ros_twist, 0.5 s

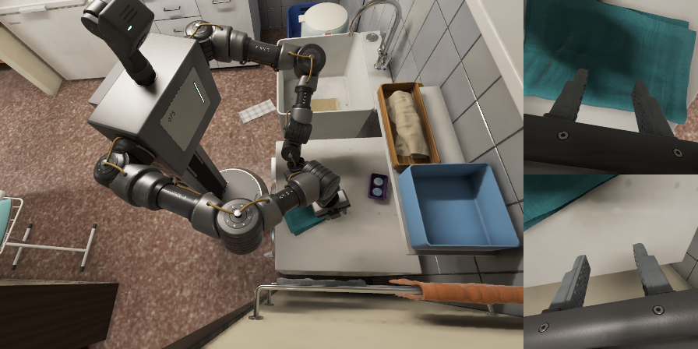R 667 -103 178, 33 0 -95, 78 56 27, 49. L 536 -18 71, 40 -41 -82, -71 -70 0, 50. Base. Camera 592 -356 1042, -24 33 -91, 93 34 -12

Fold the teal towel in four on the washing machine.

right_twist: {linear: {x: -0.039, y: 0.002, z: -0.088}, angular: {x: -0.06, y: 0.26, z: 0.13}}
right_gripper: {position: 0.049}
left_twist: {linear: {x: 0.000, y: 0.000, z: 0.000}, angular: {x: 0.00, y: 0.00, z: 0.00}}
left_gripper: {position: 0.050}
cmd_vel: {linear: {x: 0.000, y: 0.000}, angular: {z: 0.000}}
